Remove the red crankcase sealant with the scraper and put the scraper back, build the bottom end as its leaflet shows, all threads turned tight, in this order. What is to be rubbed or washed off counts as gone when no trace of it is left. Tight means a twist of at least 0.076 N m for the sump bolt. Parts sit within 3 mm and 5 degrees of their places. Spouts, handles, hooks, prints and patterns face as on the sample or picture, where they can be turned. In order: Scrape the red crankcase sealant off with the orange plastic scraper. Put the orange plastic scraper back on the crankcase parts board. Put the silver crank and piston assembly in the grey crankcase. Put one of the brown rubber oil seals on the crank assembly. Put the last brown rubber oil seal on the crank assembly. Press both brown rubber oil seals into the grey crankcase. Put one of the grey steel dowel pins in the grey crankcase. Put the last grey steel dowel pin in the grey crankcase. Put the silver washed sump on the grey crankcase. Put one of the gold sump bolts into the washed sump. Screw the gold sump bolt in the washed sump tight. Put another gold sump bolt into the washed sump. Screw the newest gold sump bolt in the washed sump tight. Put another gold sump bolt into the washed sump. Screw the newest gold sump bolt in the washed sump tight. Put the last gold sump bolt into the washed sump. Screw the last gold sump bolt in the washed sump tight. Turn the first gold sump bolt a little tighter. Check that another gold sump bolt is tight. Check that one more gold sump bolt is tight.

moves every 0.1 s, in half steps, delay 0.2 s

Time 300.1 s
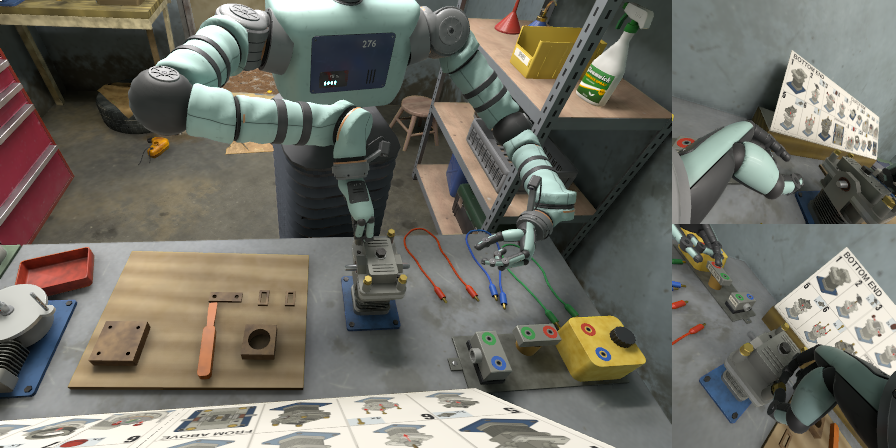C547 R517631367500600501496501400002t515529589i517549592m506537557e449564370 L576632359404526490490500600012t513478604i513444605m505463562e619623460

R499498502500444500500t500498500i501502500
R496500500500406500500t500497500i501503499
R496498500500390500500t500498500i500505499m500500501
R497496501500384500500
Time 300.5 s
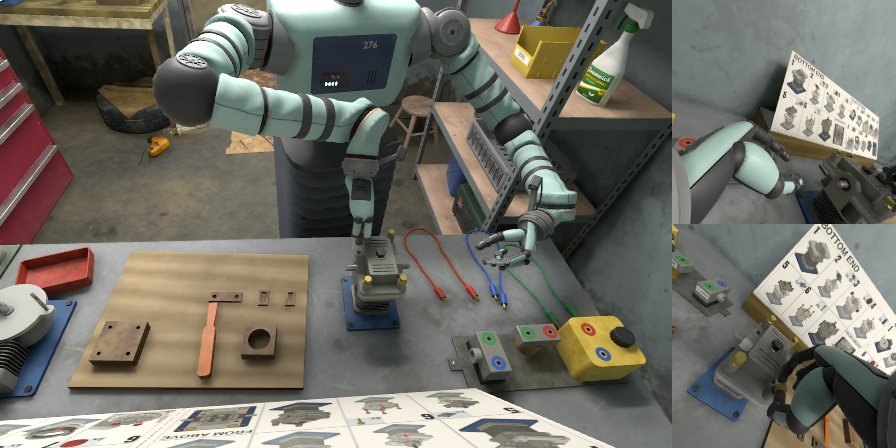C547 R517631367500600501523501403005t515526589i519551592m506537558e441569370 L576632359404526490490500600012t513478604i513444605m505463562e619623460

R500496500499382497500t500500501i498502500m500500503
R500498500501388498500t500499501i497500500
R502498501501394498500m500500503
R503496499500398496500i497500500
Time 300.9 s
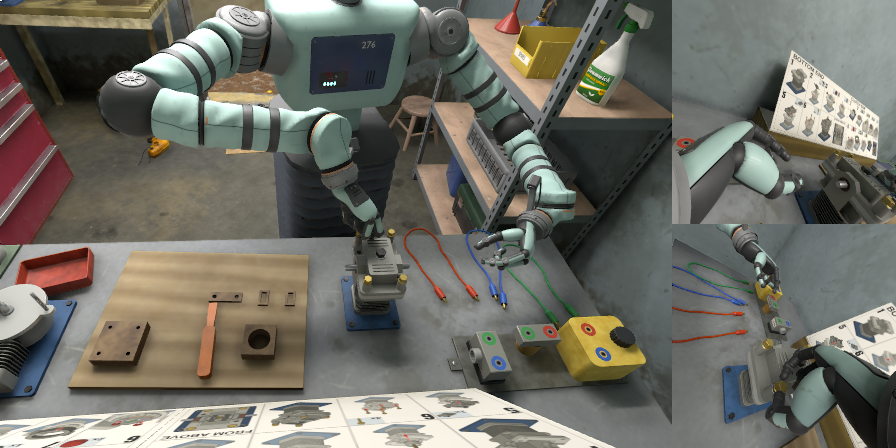C547 R516631367498600501584502446008t515525590i518555592m506536560e424572374 L576632359404526490490500600012t513478604i513444605m505463562e619623460

R503494499500398496500e514536496
R502496501501402498500t500505500i499495500
R501496503501410498500
R503496504501452498500t500504500i500495500
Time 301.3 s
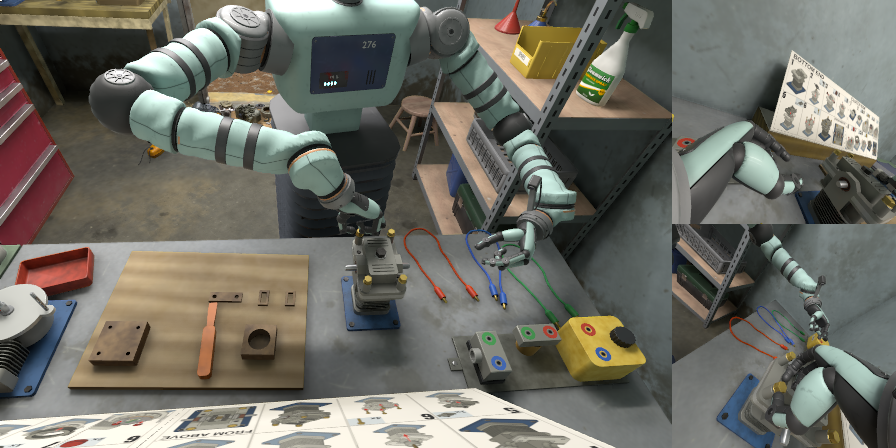C547 R517630366499600500598501520008t515525590i515554592m506536562e426577374 L576632359404526490490500600012t513478604i513444605m505463562e618623460

R501496503500522500500i500500499
R496498503499572502500t500499499i500498499
R496498503500592500500t501503497i501495497m500500498
R496498503500600500500t501507496i502491496m500500497
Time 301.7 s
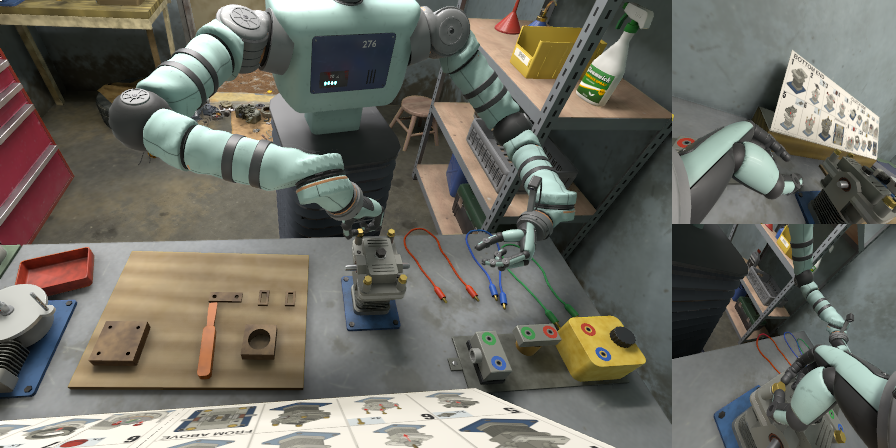C547 R517631366499600500597501523003t514528590i515551591m506536562e425576374 L576632359404526491490500600012t513478604i513444605m505463562e618623460

R496498503500602500500
R498498503498602499500t501508497i502490495m500500497
R497498505498606499500m500500497
R497496505498614499500
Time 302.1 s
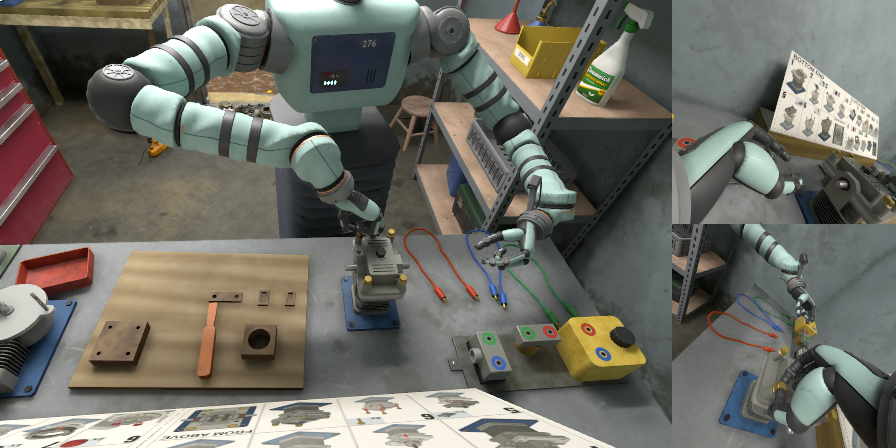C547 R517631366499600501591502458002t515529589i516550591m506537559e424571375 L576632359404526490490500600012t513478604i513444605m505463562e618623460

R500498504497618501500m500500497
R500498504497616501500t500506498i501491496
R500496504498604503500t500502499i500497499m499500500
R501496503498586503500t500499500i500501500m500500502
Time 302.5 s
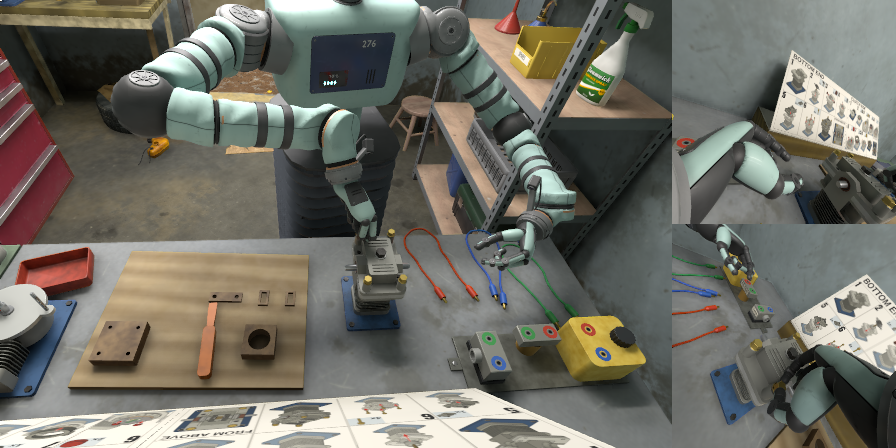C547 R516631366501600501527501404001t515529589i516550592m506537556e442569370 L576632359404526490490500600012t513478604i513444605m505463562e618623460

R499496502498552503500i500502500
R496496503499520502500t500498500i500503500
Rt501498500i500503500
R497498501t500498500
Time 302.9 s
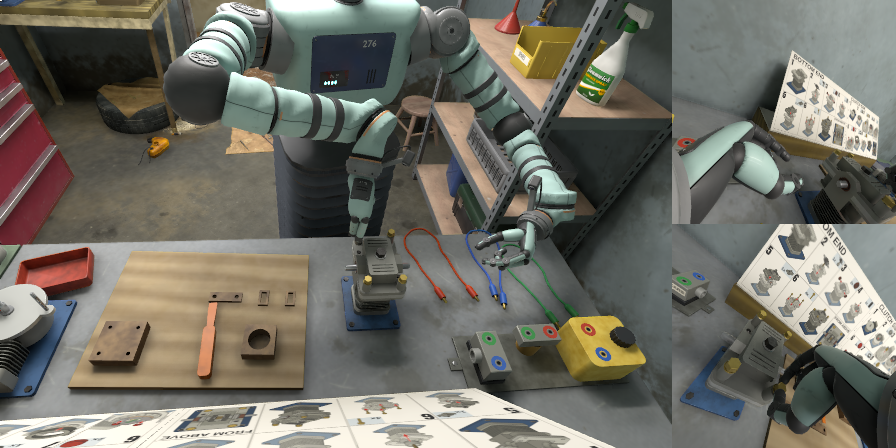C547 R517630367500600500476500403003t515528590i516551592m506537557e455562370 L576632359404526490490500600012t513478604i513444605m505463562e618623460

R499498502500496500500m500500501
R499498502500468500500i499501500m500500503
R499498502500434500500t500499501
R497498501500408500500m500500503
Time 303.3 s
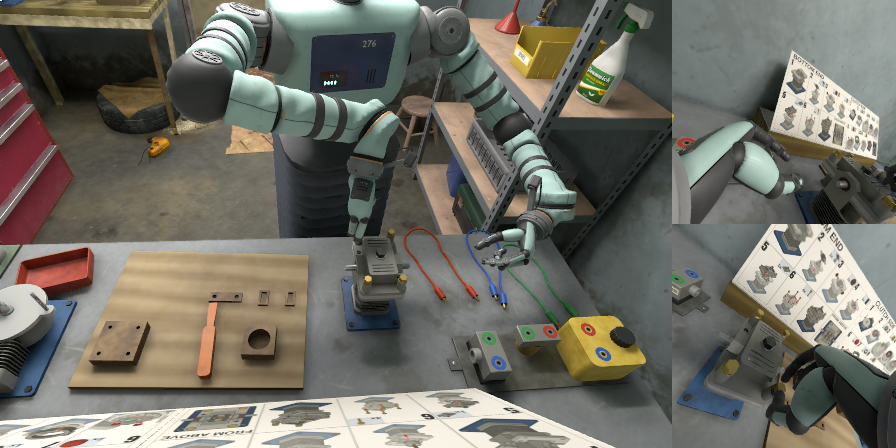C547 R517631367500600500485500401007t515526590i516554592m506537558e452564370 L576632359404526490490500600012t513478604i513444605m505463562e618623460

R496498500500390500500
R496498500501384498500t500499500m499500502
R498498499501382498500
R500496500501386498500
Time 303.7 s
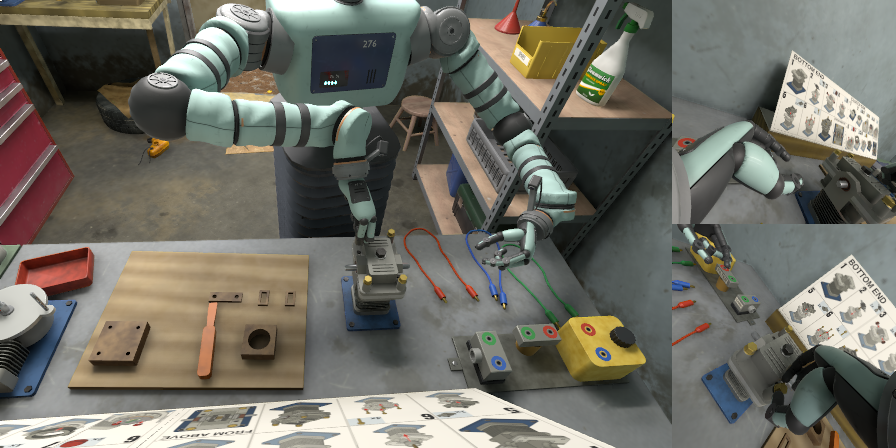C547 R517631367499600501558502419008t515525590i515554592m506536561e431574372 L576632359404526490490500600012t513478604i513444605m505463562e618623460

R502496501499394497500
R504496500500398496500
R503496499502400497500e509528496
R503494499501402498500t500504500i500495500
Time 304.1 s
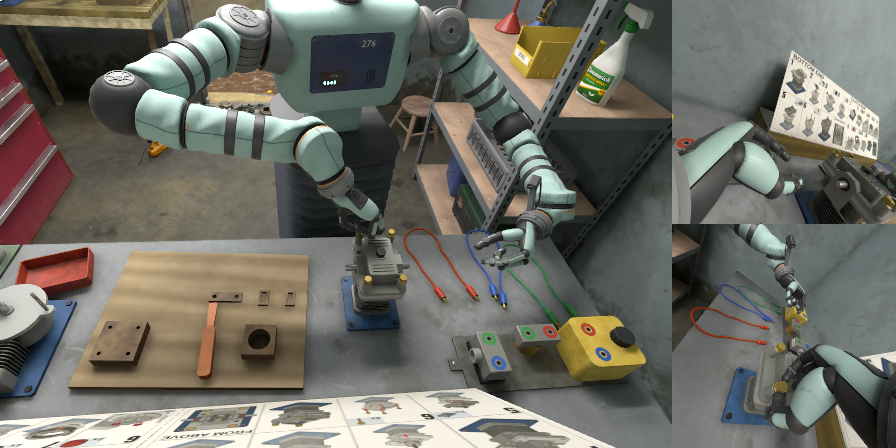C547 R517631366499600500599501488008t515525590i515554592m505536562e423573375 L576632359404526490490500600012t513478604i513444605m505463562e618623460

R501496503501408498500t500505500
R501496503501440498500i501495499
R500496504500506500500i500498499
R498498503499564502500t500498500
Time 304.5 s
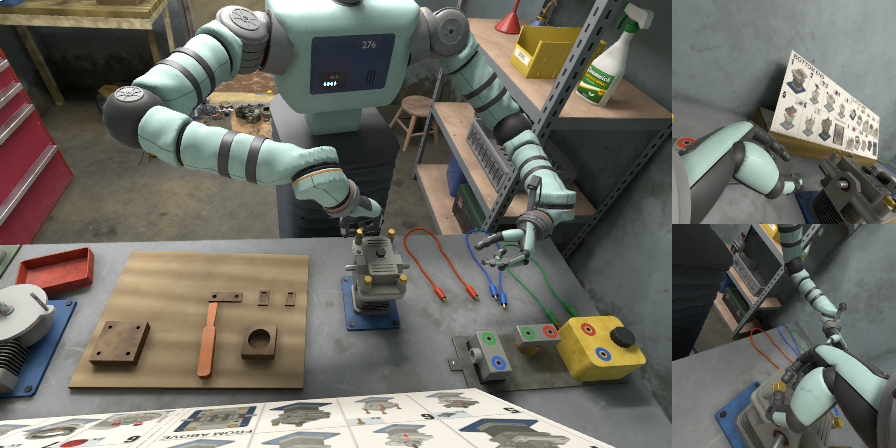C547 R517631366500600500589500545003t515528590i515551592m505536562e429580373 L576632359404526490490500600012t513478604i513444605m505463562e619623460

R496498503500594500500t500502498i501495498m500500499
R496496503498602499500t501506496i502491496m501500497e479472509
R496498503500602500500t501508496i502490495
R496498503500602500500t501508496i501489494m500500497
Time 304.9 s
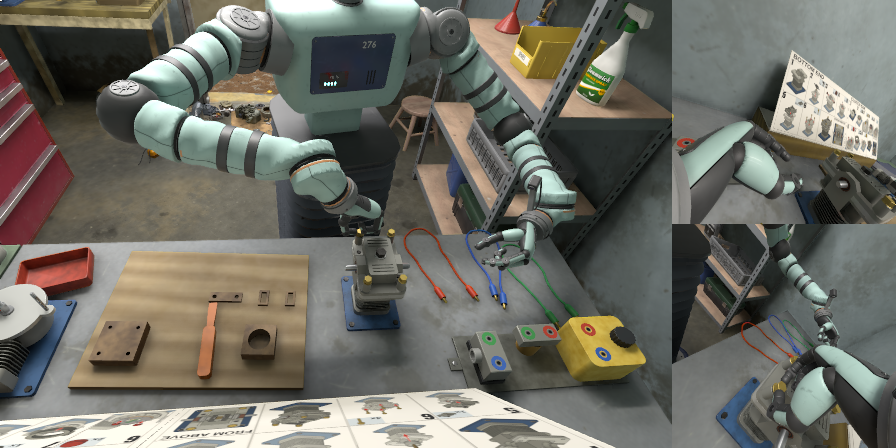C547 R517631366499600500600501498003t515528590i515550592m505536562e423574375 L576632359404526490490500600012t513478604i513444605m505463562e619623460

R497498505498608499500m500500497
R498498503498614499500t501508497
R498498503498618499500m500500497
R498498503497616501500t500507497i502491495
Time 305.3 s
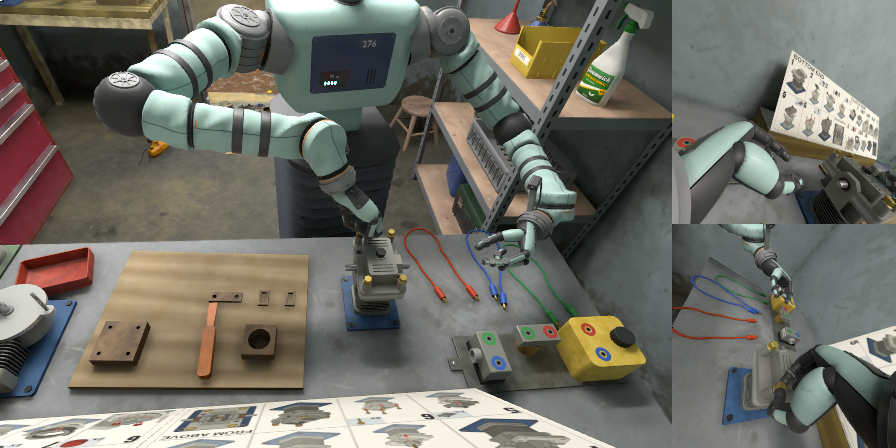C547 R517631366499600501568501427002t515529589i515549592m505537558e430574373 L576632359404526491490500600012t513478604i513444605m505463562e618623460

R500498504496604503500t500503499i501496498m500500499
R500498504498586503500t499500500i500501500m500500502
R499496502499528502500t500499500m500500502
R497498501499460502500t500498500i499502500
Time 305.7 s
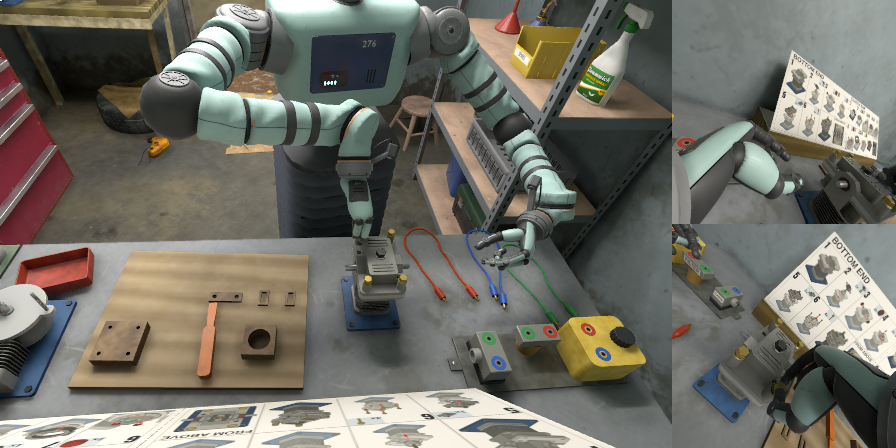C547 R517631367501600500486501401002t515529589i515550592m505536556e451566369 L576632359404526490490500600012t513478604i513444605m505463562e618623460

R497498501502414501500t500497500i499503500
R496498500500392500500t500497500e397544516
R496498500500384500500t500499500
R499498502500382500500t500499500i500502499m500500502
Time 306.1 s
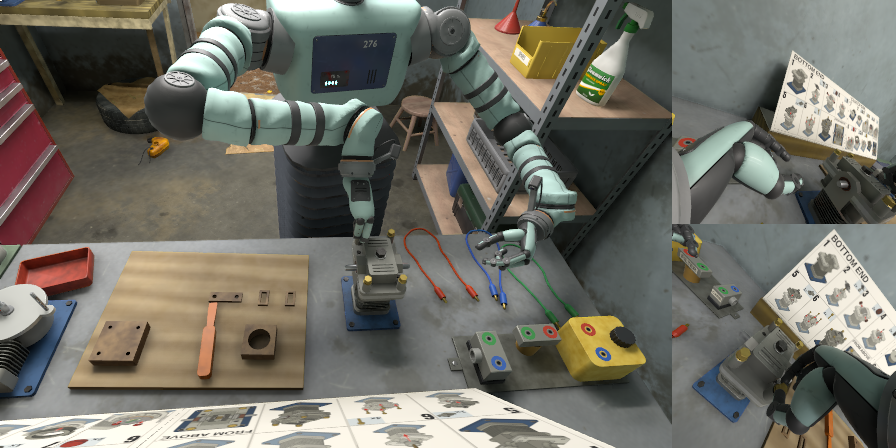C547 R517631367500600501527501404005t515526589i515552592m505537557e436574371 L576632359404526490490500600012t513478604i513444605m505463562e619623460

R502496501499386497500t500499501m500500504
R502496501501390498500
R501496498501392498500m500500503
R501496498502394497500
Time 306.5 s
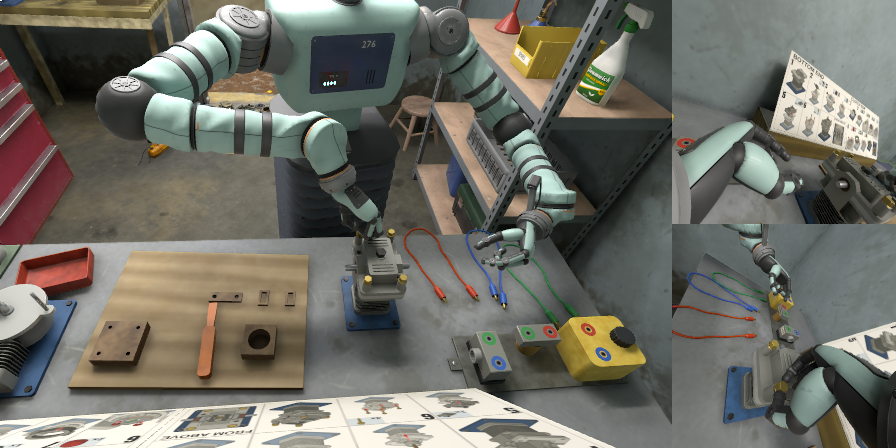C547 R517631367498600500591502458008t515525590i515554591m505536560e423574375 L576632359404526490490500600012t513478604i513444605m505463562e619623460

R502496501502398497500t500505500i501495500
R503496502501406498500
R503496504501446498500t500504500
R501496503500514500500i500495500
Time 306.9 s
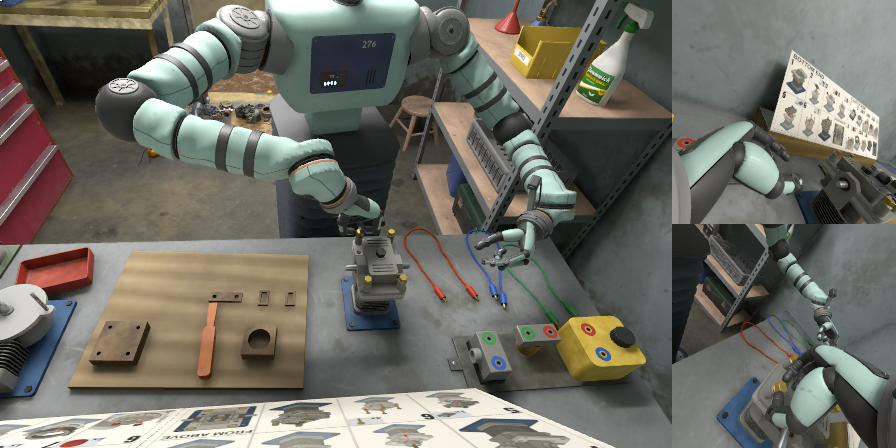C547 R517631366499600500591501542004t515528590i515552591m505536562e428579373 L576632359404526490490500600012t513478604i513444605m505463562e619623460

R496498503499568502500t500497500i500495500
R496498503498592499500t500498499i500499499
R496498503498598499500t501503498i501496497m500500499
R495498504500600500500t501508496i502493495m500500497e496488503
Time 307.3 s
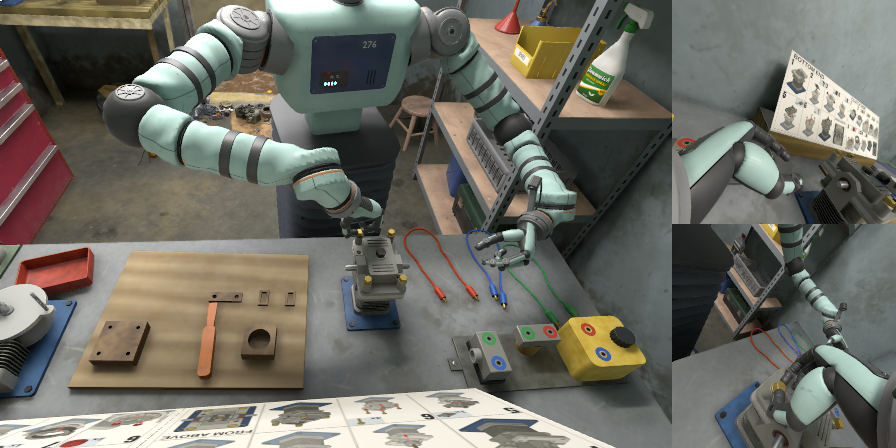C547 R517631366499600500599501516003t515527591i515549592m505536562e424574375 L576632359404526490490500600012t513478604i513444605m505463562e619623460

R496498503500602500500t501509496i502491495
R496498503498608499500t501508497i502489495m500500497
R496496503498616499500m500500497
R498496503498618499500
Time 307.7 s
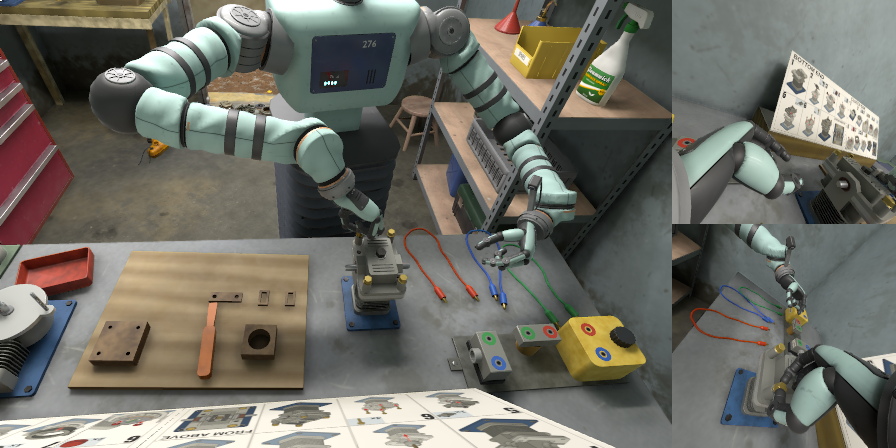C547 R517631366499600501576502435002t515529589i516550592m505536559e426573374 L576632359404526491490500600012t513478604i513444605m505463562e618623460

R500498504497618501500t500506497i500491495m500500498
R500498504496606503500t500503499i500496498m500500501
R500498504496588503500t500500499i500501500
R498496503497556501500t500499500i500502500
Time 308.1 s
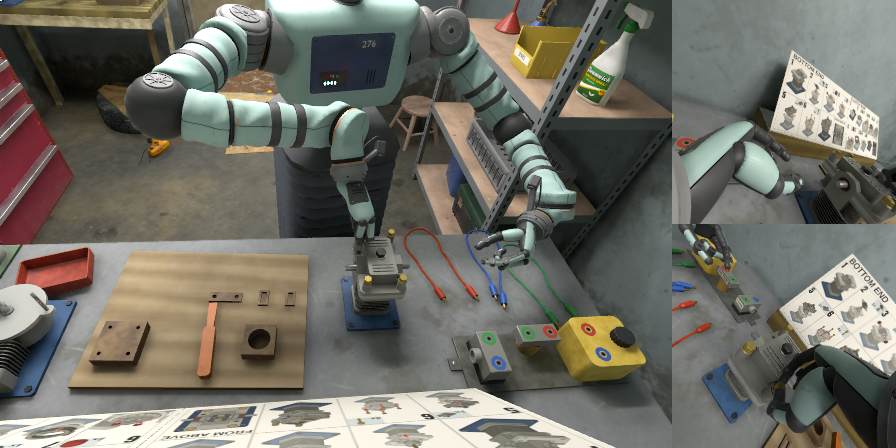C547 R516631367500600501501501400002t515529589i517549592m505536557e447568370 L576632359404526490490500600012t513478604i513444605m505463562e618623460

R499496502497522501500t500498500i500502500
Rt500497501i500503500
Rt500497500
R496498503500498500500
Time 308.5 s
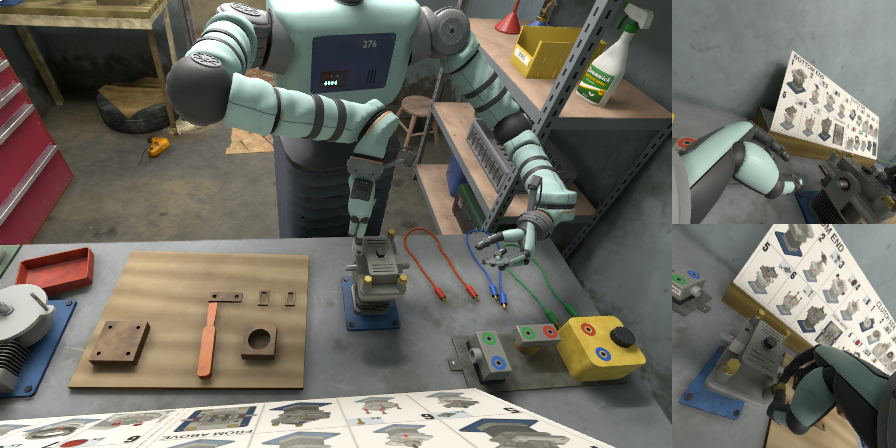C547 R517631367500600500476500403005t515527589i517551592m505536558e455563370 L576632359404526490490500600012t513478604i513444605m505463562e618623460

R497498501502472501500t500499500i499502499m500500502
R497498501502438501500t500500501m500500503
R497498501501410498500t500500501i498501500m500500503
R497498501501392498500m500500502e391546515
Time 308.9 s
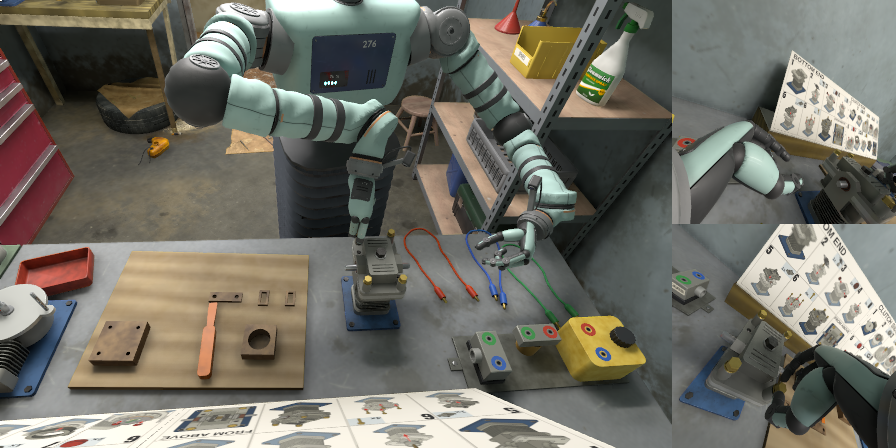C547 R517631367499600501498501400008t515525590i516554591m505536560e448568369 L577632359404526490490500600012t513478604i513444605m505463562e619623460

R496496500501384498500i499500500
R500496500499382497500m500500501
R502496501499388497500
R502496501501394498500
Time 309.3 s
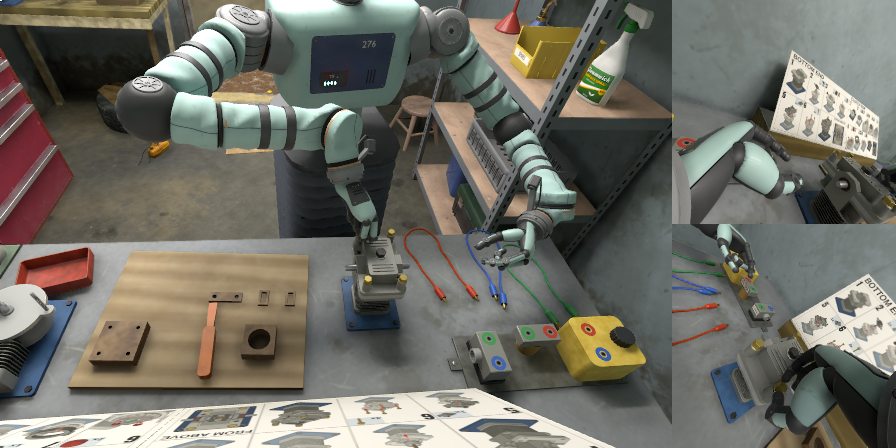C547 R516631367498600501566502425008t515525590i515554592m505536562e427574373 L576632359404526490490500600012t513478604i513444605m505463562e619623460

R503496499502396497500
R501496498502398497500
R503496499502402497500t500503500i500496500
R503496502501408498500t500504500i500495500
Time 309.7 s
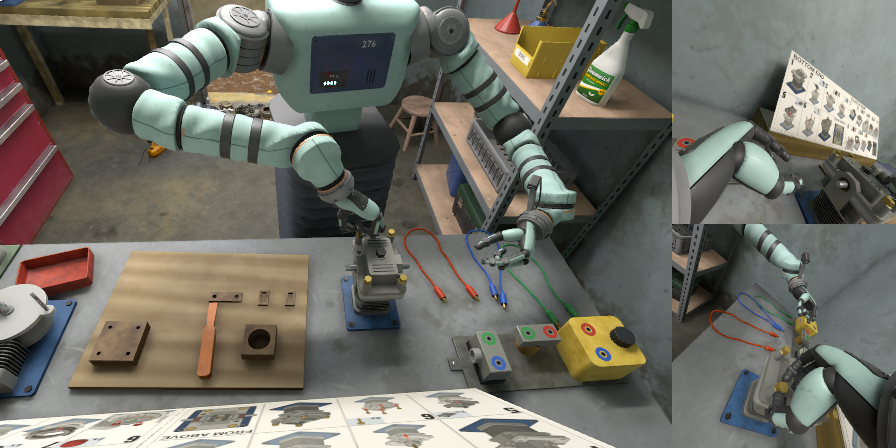C547 R517631366498600500600502505008t515525590i515554592m505536562e423574375 L576632359404526490490500600012t513478604i513444605m505463562e619623460

R503494504499434497500
R500496504501500498500i501495500
R496498503500560500500t500497500i501495500
R495498502499588502500t500498499i500499499
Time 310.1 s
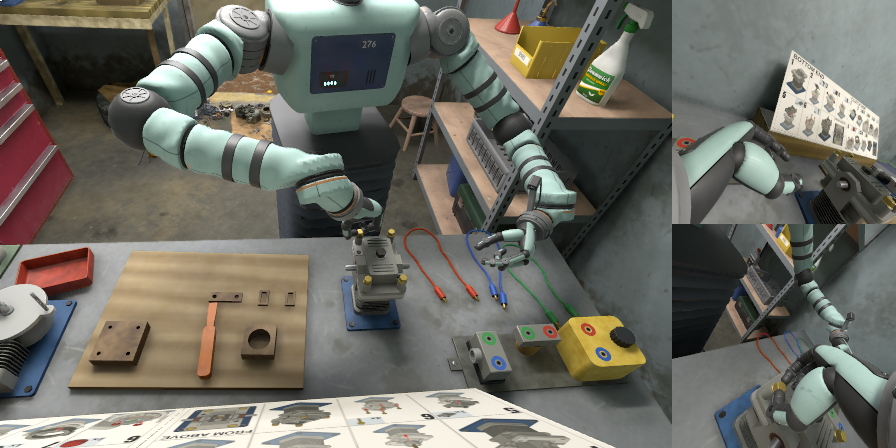C547 R518631366500600500588500547003t515528591i515550592m505536562e428578373 L576632359404526490490500600012t513478604i513444605m505463562e619623460

R495498502499598502500t500503498i500496497m500500499
R495498504500602500500t500508497i501492495m500500497
R496498503498602499500t501509496i502490494
R496498503498606499500t501507497m500500497
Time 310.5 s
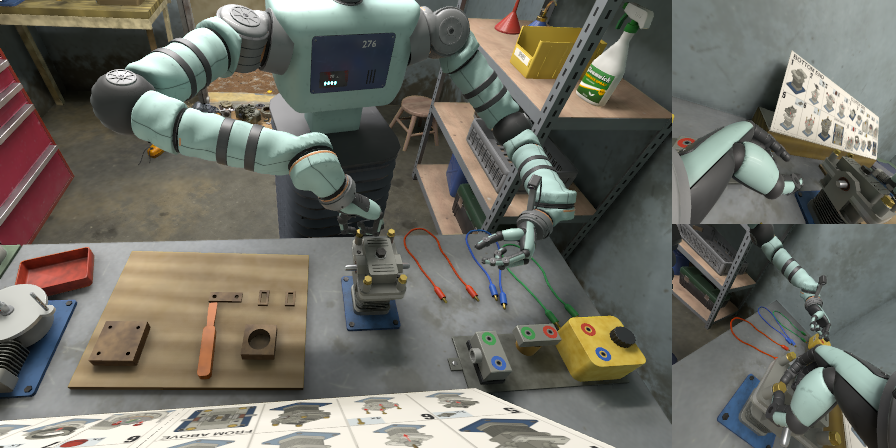C547 R517631366498600501598502483003t515527589i515550592m505536562e423571375 L576632359404526490490500600012t513478604i513444605m505463562e619623460

R495498504498614499500t501508497i502489495m500500497
R497496505498618499500
R500496504497618501500t500507497
R500498504496608503500t500503498i501495497
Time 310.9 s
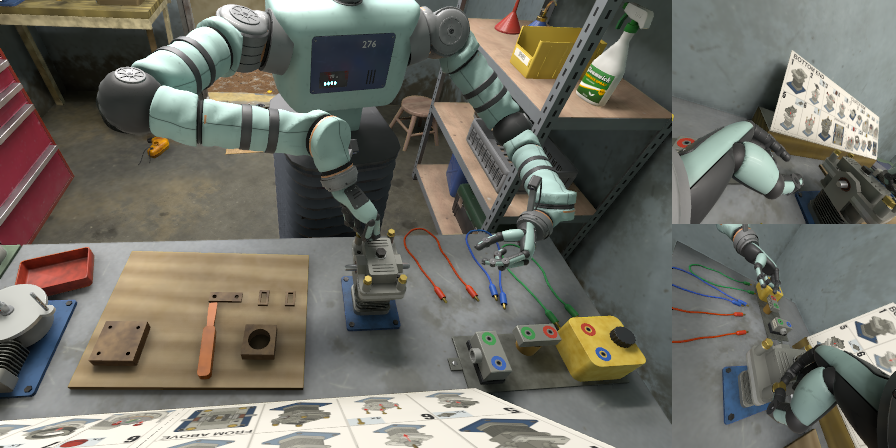C547 R516631366500600502544502410001t516529590i515549592m506536557e434570371 L576632359404526490490500600012t513478604i513444605m505463562e619623460

R500498504496592503500t500500499i500500499m500500501
R498496503497542501500t500499500i500502500
R499496502498474499500t500498500i500502500
R497498501500422500500t500497501i499503500
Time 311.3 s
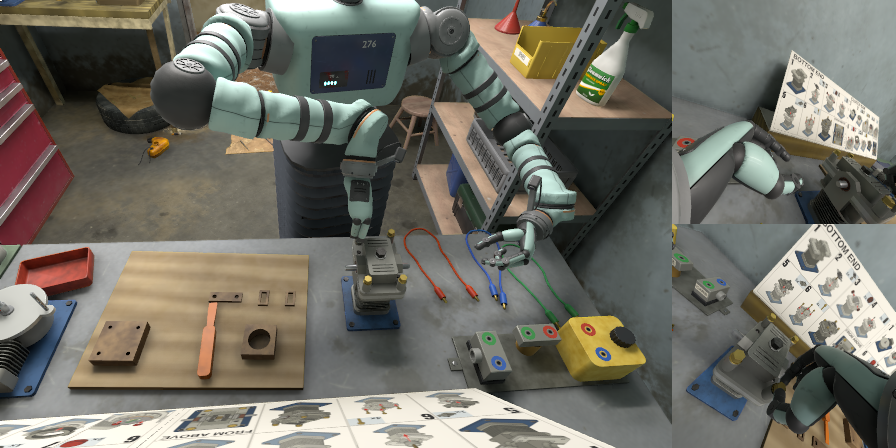C547 R517631367500600501485501401002t515528589i515550592m506536557e452563370 L576632359404526491490500600012t513478604i513444605m505463562e619623460

R496498500500396500500t500498500i500502499
R497498501501384498500
R500498500501382498500i500502500m500500501
R500496500499386497500m500500502
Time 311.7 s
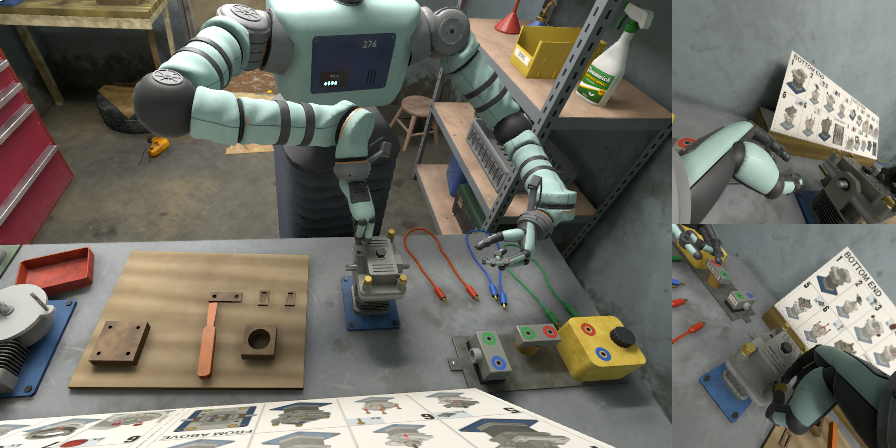C547 R517631367499600501553502415006t515526589i515553591m506536558e432573372 L576632359404526490490500600012t513478604i513444605m505463562e619623460

R502496501499392497500
R503496499501396498500t500500501m500500502
R503496499501398498500t500499501m500500502e505520498
R503496499502400497500t499502501i500497500m500500503
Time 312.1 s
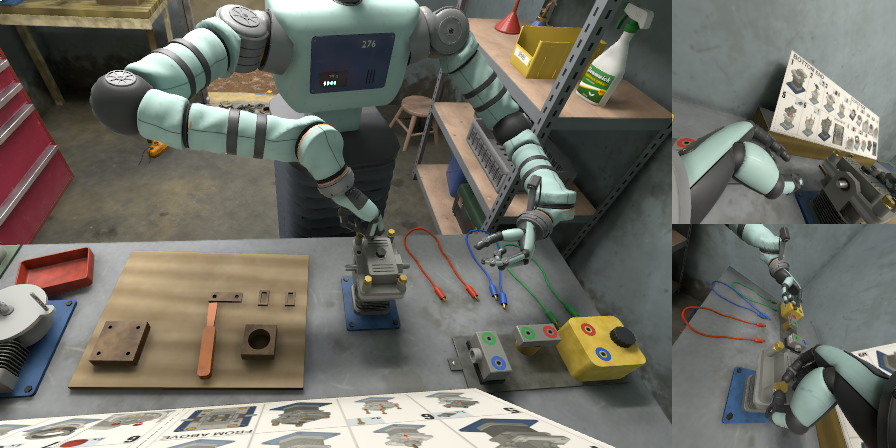C547 R517631367498600500596502473007t515526589i515554592m506536560e423572375 L576632359404526490490500600012t513478604i513444605m505463562e619623460

R501496503502406497500t499504501i500495500
R500496504501424498500i501495500
R501496503501486498500t500503500i501495500
R499496502500550500500t500498499i500498499
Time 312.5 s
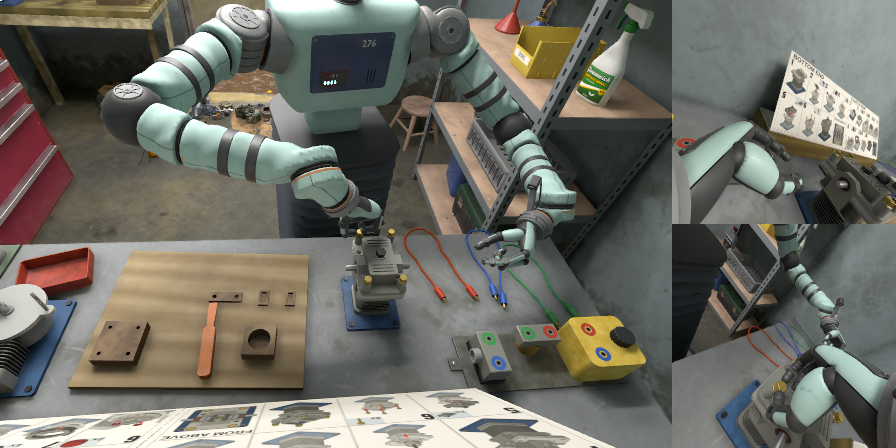C547 R517631366499600500588500548003t514528591i515551592m506536563e429579373 L576632359404526490490500600012t513478604i513444605m505463562e618623460

R496498503497586501500t501502498i501496498m500500499
R496498503497598501500t501506496i501493495m500500497
R496498503500600500500t501509496i502491495
R496498503501600498500t501507496i502490494m500500497
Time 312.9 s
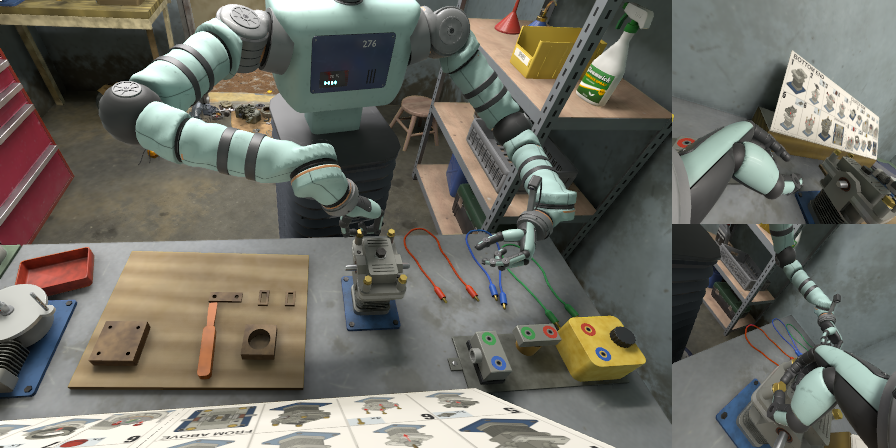C547 R517631366498600500600502496002t515528590i515550592m506536562e423573375 L576632359404526490490500600012t513478604i513444605m505463562e618623460

R495496504498606499500t501508497i502489495m500500497
R497496505498612499500
R500496504498616499500i501489494m500500497
R500498504497618501500
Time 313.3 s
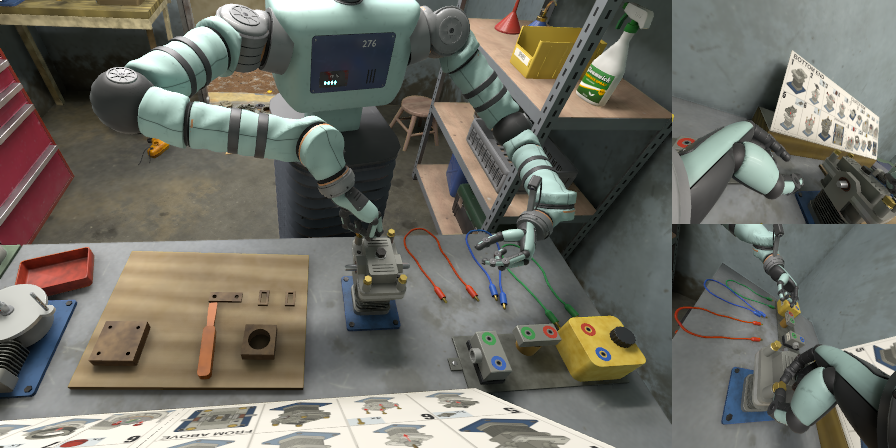C547 R517631366499600501574502433001t515529589i516550592m506536558e428572373 L576632359404526490490500600012t513478604i513444605m505463562e618623460

R500498504497612501500t500505498i501494497m500500499
R500496504497596501500t500501500i501499500m500500501
R498496503496570503500t500499500i500501500
R498496503498536503500t500498500i500502500
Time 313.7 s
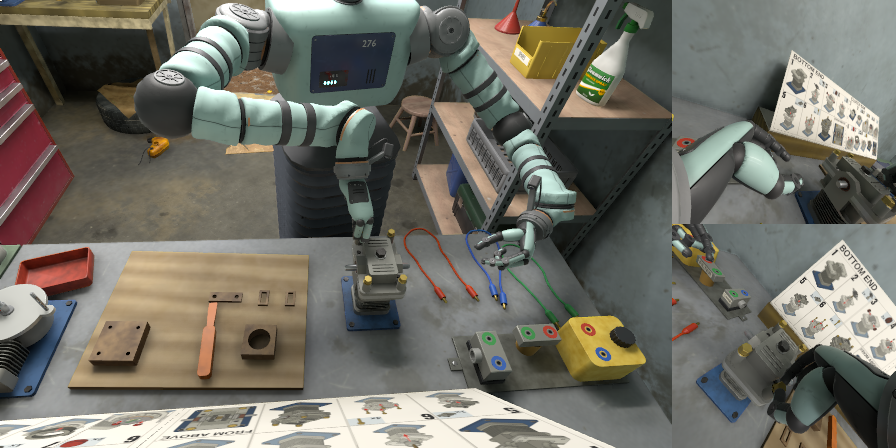C547 R516631367501600501499501400001t515529590i515549592m506536556e449566370 L576632359404526490490500600012t513478604i513444605m505463562e618623460

R499496502t500498500i500503500m500500501
Rt500497500i500503500
Ri500503500
R497498501498498499500m500500502
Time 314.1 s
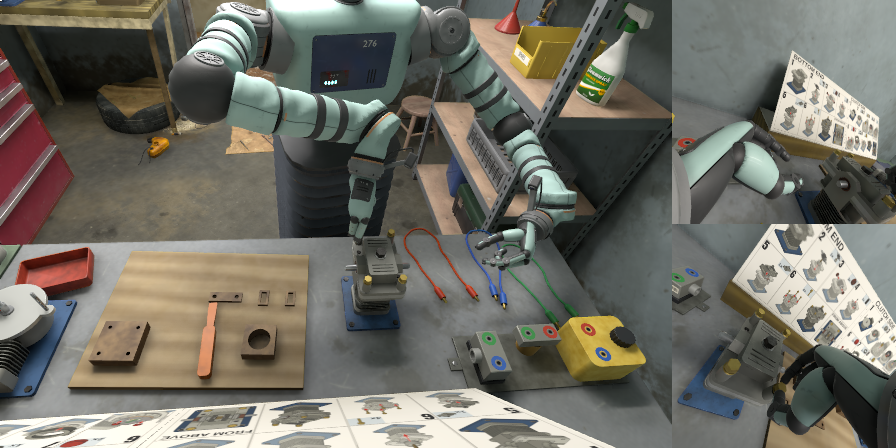C547 R517631367499600500475500403005t514527590i515552592m506536558e455563370 L576632359404526490490500600012t513478604i513444605m505463562e618623460

R499498502501474498500i499501499m500500503
R499498502501442498500m500500503
R496498500501414498500m500500503
R496498500501394498500
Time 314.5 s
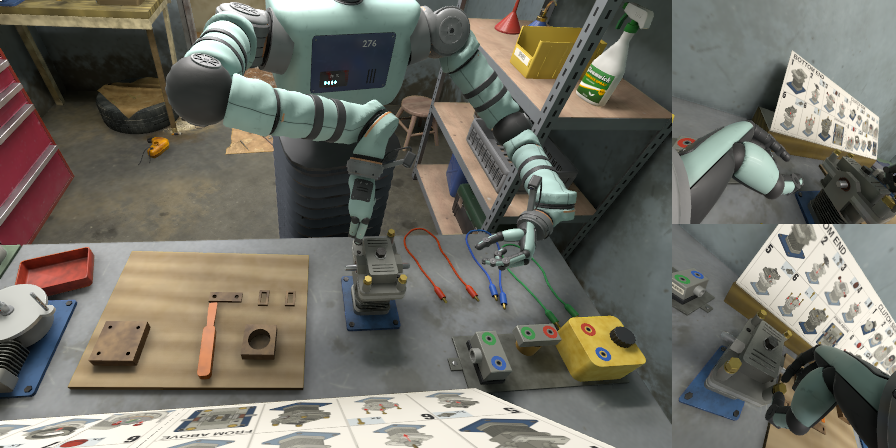C547 R517631367500600501497501400008t514525590i515554592m506536560e448567369 L577632359404526490490500600012t513478604i513444605m505463562e618623460

R497496501498384499500
R497496501498382499500
R500498500501386498500
R503498499502392497500
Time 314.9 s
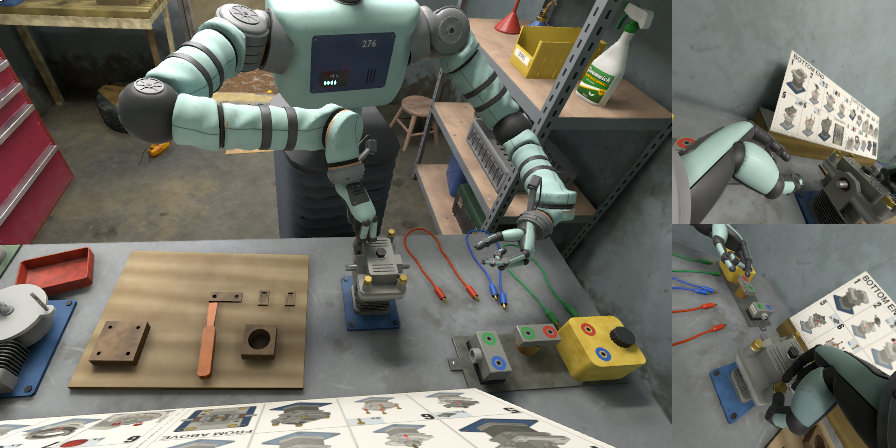C547 R516631367498600501564502423008t514525590i515554591m506536562e427575373 L576632359404526490490500600012t513478604i513444605m505463562e618623460

R503496499502396497500
R503494499499400497500e508528498
R503494499501400498500t500503500i500497500
R501496503502406497500t500505500i500495500
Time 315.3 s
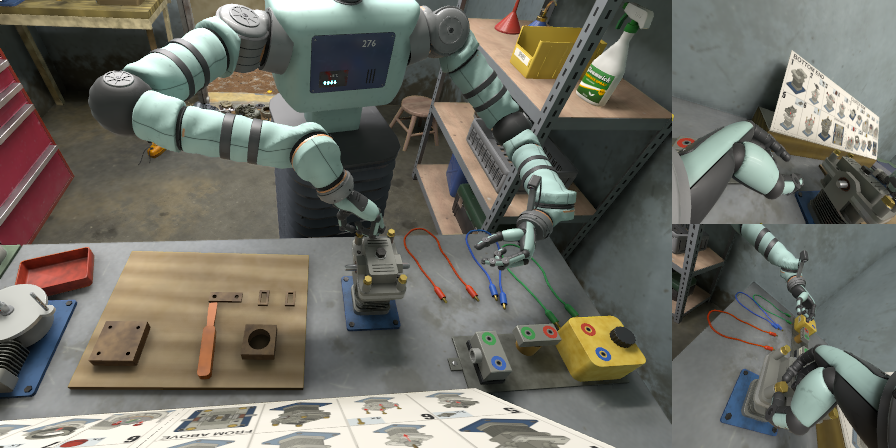C547 R517631366498600500600502502008t514525590i515554591m506536562e423576375 L576632359404526490490500600012t513478604i513444605m505463562e618623460

R503496504502430497500
R500498504500492500500i500495500
R498496503499554502500t500497500i500499500
R496498503497590501500t501501499i501496498m500500499
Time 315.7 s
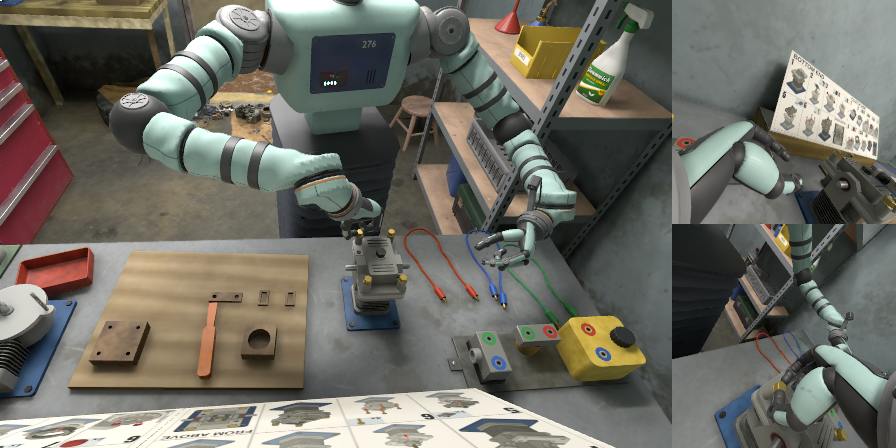C547 R517631366500600500590500544002t514528590i515550592m506536562e428581373 L576632359404526491490500600012t513478604i513444605m505463562e619623460

R495498502498602499500t501506496i501493495m500500497
R496498503501604498500t501508496i502491495
R496498503501602498500m500500497
R496496503498606499500t501508497i502489495m500500497
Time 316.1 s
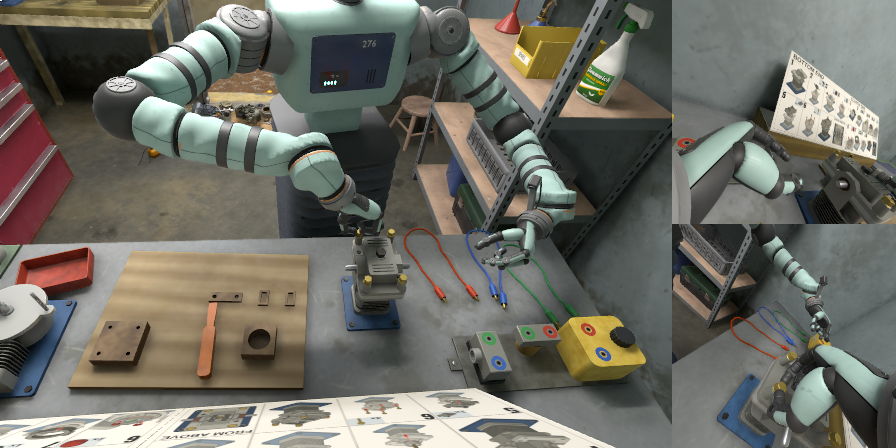C547 R517631366499600500599501483002t515529589i515550592m506536560e422574375 L576632359404526490490500600012t513478604i513444605m505463562e619623460

R498496503497614501500
R497498505497618501500m500500497
R498498503498618499500i502490494
R500498504497608501500t500503499i501495498m500500499
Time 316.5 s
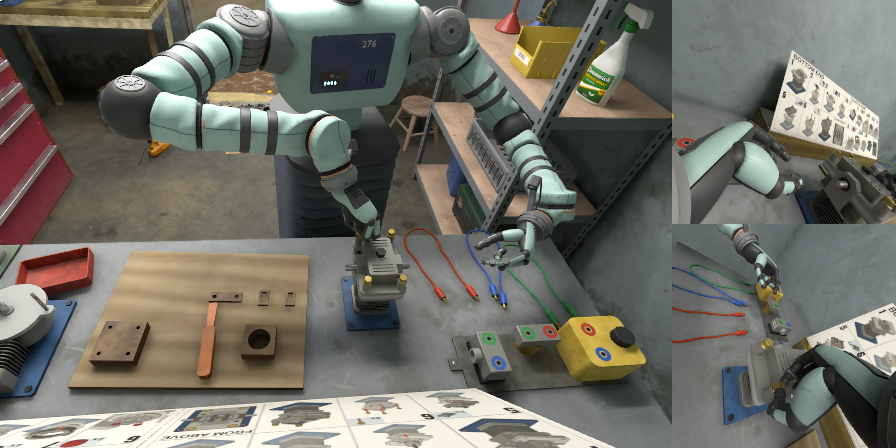C547 R516631366499600501544501410001t515529590i515549592m506536557e434573371 L576632359404526490490500600012t513478604i513444605m505463562e618623460

R500496504497592501500t500500499i500501500m500500502
R499496502497542501500t500499500m500500502
R499498502499472502500t500498500i500502500
R497498501502422501500t500498500i499503500
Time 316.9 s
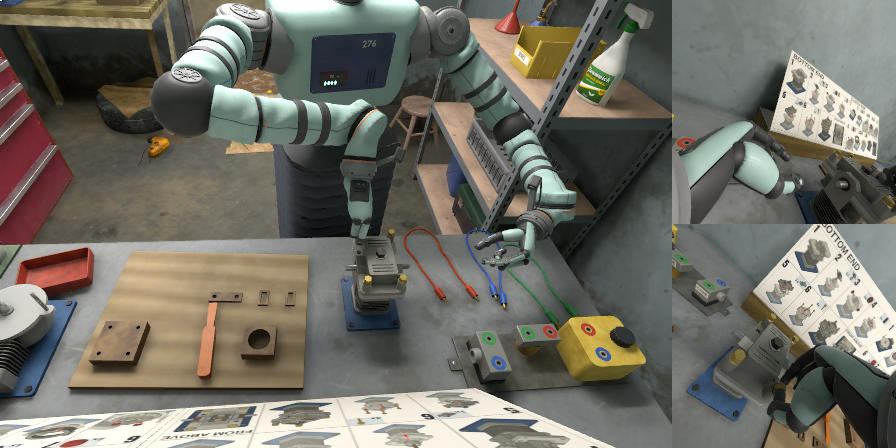C547 R517631367501600500485500401002t515528590i515550592m506536557e451567369 L576632359404526491490500600012t513478604i513444605m505463562e618623460

R496498500501396498500t500497500
R497498501499386497500t500499500i499503499
R501496503498382499500t500499501i500503500m500500502
R504496500498384499500
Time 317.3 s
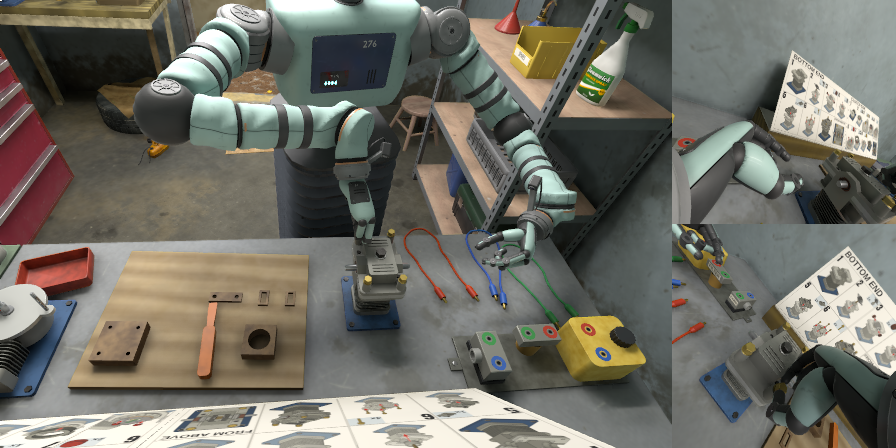C547 R516631366500600502543502410006t515526589i515552592m506536557e431576372 L576632359404526491490500600012t513478604i513444605m505463562e618623460

R506496501501390498500
R504496500501392498500m500500501
R500496500501394498500m500500502
R500496500501398498500t500504500i501496500m500500503
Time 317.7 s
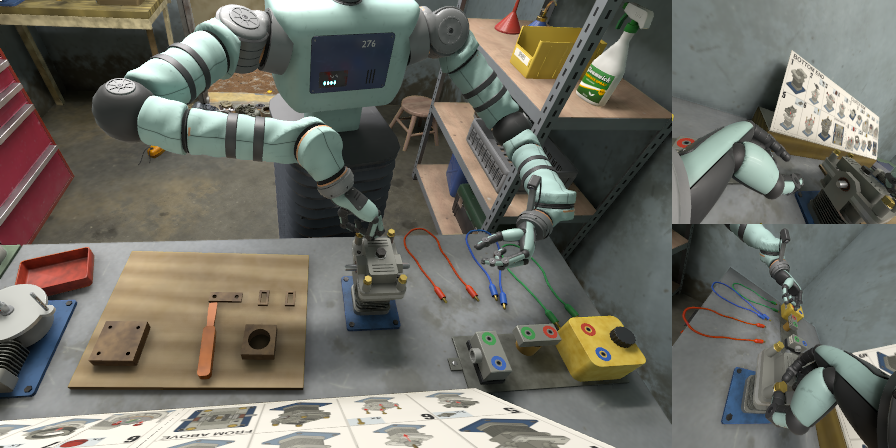C547 R517631366499600500599501484008t515525590i515555592m506536559e422576375 L576632359404526490490500600012t513478604i513444605m505463562e619623460

R501498503501404498500i501495500
R502496505501432498500i501494500
R500496504500498500500i500494499
R499498502499560502500t500498500i500499499
